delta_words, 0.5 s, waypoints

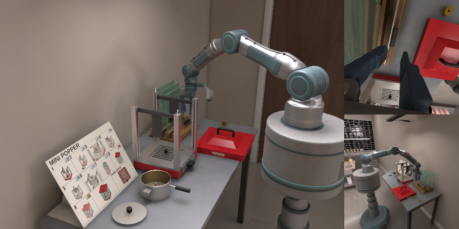R 106 797 1919, 1 100 -2, 88 -2 -48, 34. Base. Camera 959, 0 39 92, 100 0 0

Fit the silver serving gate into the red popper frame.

R left 15 down 24 away 19 tipaway 1 cw 1 B500500500
